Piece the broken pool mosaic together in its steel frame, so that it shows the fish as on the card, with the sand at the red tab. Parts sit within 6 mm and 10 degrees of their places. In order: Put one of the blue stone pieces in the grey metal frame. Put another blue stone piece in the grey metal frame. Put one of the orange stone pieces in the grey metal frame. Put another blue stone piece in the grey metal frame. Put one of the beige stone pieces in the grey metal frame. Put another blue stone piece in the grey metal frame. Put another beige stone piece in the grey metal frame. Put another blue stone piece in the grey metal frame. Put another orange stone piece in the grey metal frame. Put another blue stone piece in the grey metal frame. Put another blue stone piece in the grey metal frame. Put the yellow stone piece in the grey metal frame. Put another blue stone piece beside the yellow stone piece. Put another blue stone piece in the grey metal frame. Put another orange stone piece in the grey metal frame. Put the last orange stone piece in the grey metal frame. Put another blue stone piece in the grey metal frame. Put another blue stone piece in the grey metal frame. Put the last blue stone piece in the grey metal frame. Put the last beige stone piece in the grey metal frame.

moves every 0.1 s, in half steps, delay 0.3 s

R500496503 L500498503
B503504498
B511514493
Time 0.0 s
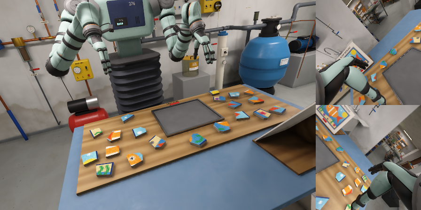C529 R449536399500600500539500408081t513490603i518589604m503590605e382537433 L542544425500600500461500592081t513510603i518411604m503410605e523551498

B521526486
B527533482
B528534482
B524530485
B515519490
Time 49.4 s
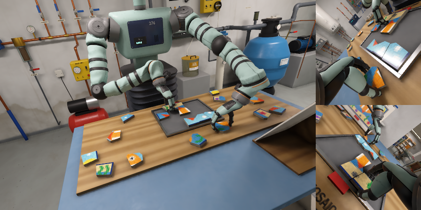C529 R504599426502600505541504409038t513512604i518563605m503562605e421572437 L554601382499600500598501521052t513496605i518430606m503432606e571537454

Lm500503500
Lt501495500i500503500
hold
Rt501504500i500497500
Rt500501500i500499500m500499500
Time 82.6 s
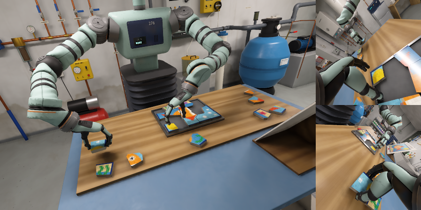C529 R441591358500600500597500522048t513506605i518567606m504567605e387532414 L511591388494600494582508557068t512502605i518421605m504420605e576545462

R575496535499544499500 L598498544507422499500
R575496535500544500500 L601498544508420497500
R575498535500542500500 L601498544506418497500
R574498534499542499500 L601500544504418496500
R575496535499542499500 L602500545503420497500
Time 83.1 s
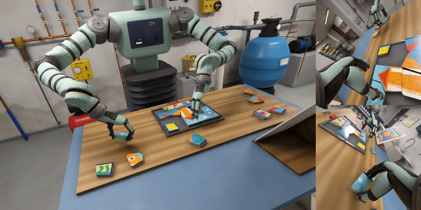C529 R460591367499600500599501484048t513506605i518567606m504567605e384532415 L534591398498600498530503595068t512502605i518421605m504420605e589548480

R575494535500542500500 L602498545501420499500
R574496534500542500500 L602498545501418499500
R574496534499544499500 L602500545501418499500
R574496534497544500500 L602500545501418499500
R572496532499542501500 L599500545504418499500
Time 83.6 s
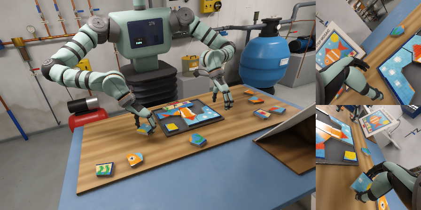C529 R481591376499600501584501446048t513506605i518567606m504567605e393537412 L563590410499600499454500589068t512502605i518421605m504420605e594551494

R567496530500540500500 L593500542504422499500
R559496528499536499500 L586500538501428499500
R551498525499530501500 L575500535501438499500
R542500523499524501500 L562502531504448499500
R533508518500520500500 L548512525504458499500e490506490
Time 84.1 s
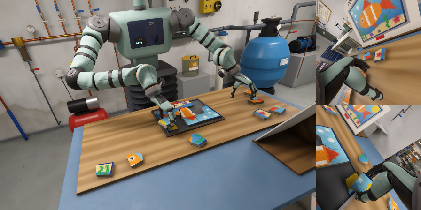C529 R502590384500600500556500417048t513506605i518567606m504567605e414548412 L591590422499600499405499532068t512502605i518421605m504420605e592556501

R525516514500516500500 L535522518501468499500
R516516510500510500500 L524520513500478500500
R507512507500506500500t501506500 L513514507500486500500
R501506504 L504506504
hold
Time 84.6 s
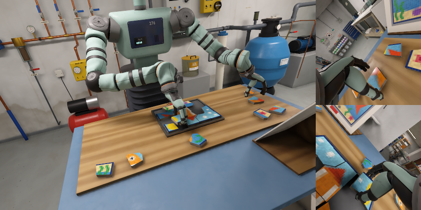C529 R514593389500600500536500407048t513506605i518567606m504567605e430553415 L608593429500600500401500485068t512502605i518421605m504420605e589559500

hold
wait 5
R497496500 L496496501
R496498499 L494496500
L494496500
hold
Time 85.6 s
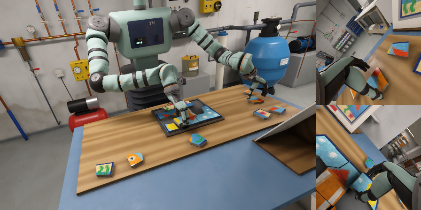C529 R515595390500600500533500406048t513506605i518567606m504567605e432555417 L610596430500600500402500479068t512502605i518421605m504420605e588560500

R496496501
hold
Lt500501500i500502500m499501500
R497498500500500497500 L494504500t500497500i500506500m499505500
R496498499500500494500 L494516500
R494498500500500494500 L496518499i500506500m500505500
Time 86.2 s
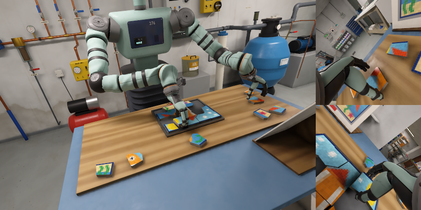C529 R514595390500600500533500406048t513506605i518567606m504567605e431555416 L610596430500600500402500479068t512502605i518421605m504420605e588560500

R496498501500500494500 L497512500t500498499i500506500m500505500
R497500500501498496500 L499506501t500498499i500506500m500505500
R499504501500498497500 L497502503t500497500i500501500m500505500
R497506503497500497500 Lt500495500i500499500m500505500
R497506503494500497500 Lt500494500m500505500
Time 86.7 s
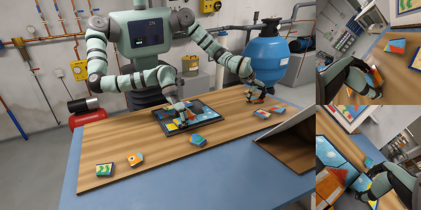C529 R514596389504600500533499406048t513506605i518567606m504567605e429555417 L609600429500600500402500479058t512498605i518428605m503426605e588560500

R497506500492500497500 Lm500505500
R497506500492500497500 Lt500499500i500501500m500501500
R499502501494500497500 Lt500496500i500504500m500502499
R499500501496500499500 Lt500495500
Lt500494500i500504500m500503499
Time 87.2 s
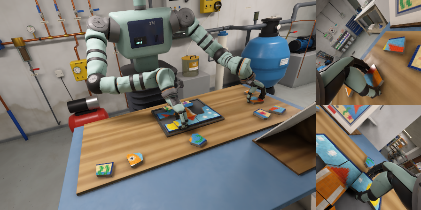C529 R514598389506600497534495406048t514506605i518567606m504567605e428556417 L609601429500600500402500479050t513494604i518429605m503433606e588560500

Lt500494500
hold
Lt500494500
Rt500505499m500499500
Rt500502500i500499500 L497496500
Rt500499500i500501500m500501500
L496492501
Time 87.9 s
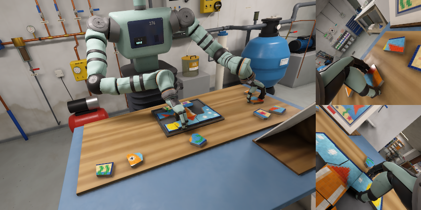C529 R514599389507600493534491406048t514506605i518567606m504567605e428557418 L609601429500600500402500479049t513493604i518431605m503433605e588560500

Rt500498500i500502500m500502500 L496486501
R497492500t500498500i500503500m500503500 L497476500
R496486501t500496500i500505500m500506500e500492492 L497464500
R496476501t500494500i500509500m500509500 L490458499500506500500
R497468500t500497500 L482458499501514499500e507494499
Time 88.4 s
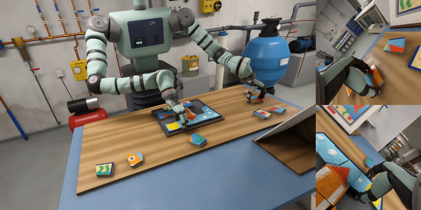C529 R514599389507600493534491406051t513505605i518568606m504568605e428557418 L609600429500600500402500479049t512493604i518431605m503433605e587561500

R496466499500498500500t499500500 L472470494501524499500e513488504
R491470494500494500500 L463486492500534500500
R486482489501488501500 L455494489500542500500
R480492483501484504500 L443498486500552500500
R476496479501480504500 L432496480500562500500
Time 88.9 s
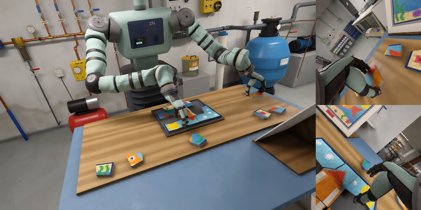C529 R514593389507600493535491407065t513500605i518577606m504577605e427555416 L606591428500600500401500490049t512493604i518431605m503433605e588560500

R472496475501476504500 L425496479499570501500
R465498470501470504500 L418496478500578503500
R460498466504466504500 L411496476501584501500e523470503
R459498462504466504500 L409494475499584501500e521472496
R457496461504464504500 L411494476499584501500
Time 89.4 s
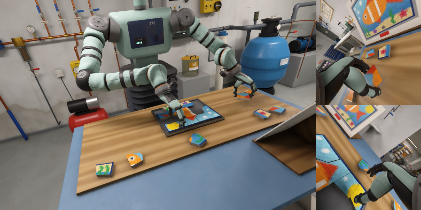C529 R508591384504600496550494414064t512501605i518578606m504578605e420549412 L590591424501600500409501542049t512493604i518431605m503433605e593555504

R459496462504464504500 L411496476500586503500
R459496462503464503500 L411496476500586503500
R457496461501464501500 L411496476499584501500
R456496462500464500500 L412496475499584504500
R456496462499462499500 L412494475500584503500
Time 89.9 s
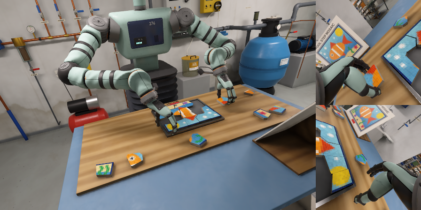C529 R497591373500600500576500435064t512501605i518578606m504578605e408539407 L565591417501600501468499595049t512493604i518431605m503433605e598549502

R459498462500462500500 L412494475499584501500
R459498462500462500500 L411496476500584503500
R459496462500462500500 L412494475500584503500
R462496465500464500500 L418494475500578503500
R463496469500468500500 L424494478500572503500
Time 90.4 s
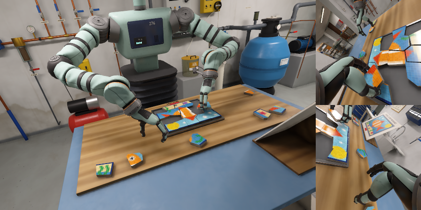C529 R486591362500600500594500466064t512501605i518578606m504578605e403532406 L541591410501600500546499589049t512493604i518431605m503433605e597545489

R467496473500472500500 L433494482499562501500
R473498476499474499500 L443494486499552501500
R479506482497480500500 L456502490500542500500
R484516487499484501500 L466512494500534500500
R490518493499490501500 L476514496500524500500
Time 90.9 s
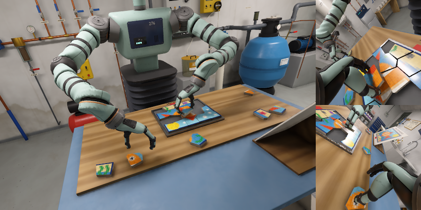C529 R475591352500600501600500498064t512501605i518578606m504578605e407533405 L519591404500600500593500536049t512493604i518431605m503433605e585542468

R494514497499494501500 L486512497500514500500
R496508501 L493506501
R499500501 L497500503
L500498503
hold
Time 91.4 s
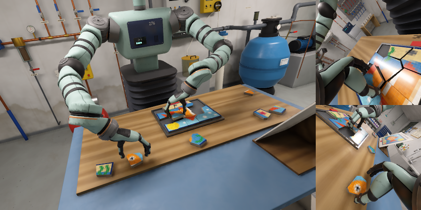C529 R471595348501600500599499512064t512501605i518578606m504578605e414535405 L510594401500600500600500508049t512493604i518431605m503433605e575543460

hold
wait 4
R501496507 L503496503
hold
R501496504 L501498504
hold
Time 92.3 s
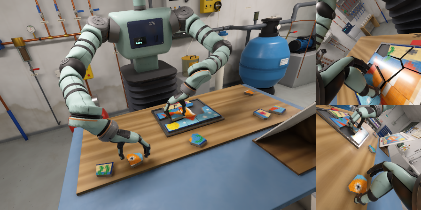C529 R471596348500600500599500512064t512501605i518578606m504578605e414535405 L510595402500600500600500508049t512493604i518431605m503433605e575543460

hold
R500508503t500501500m500498500 L500496503492500500500
R499518504t500505500i500497499m500495500 L499494504484498499500
R500518506 L499494507482496499500
R500512503t500505500i500496500m500495500 L500496506482498499500
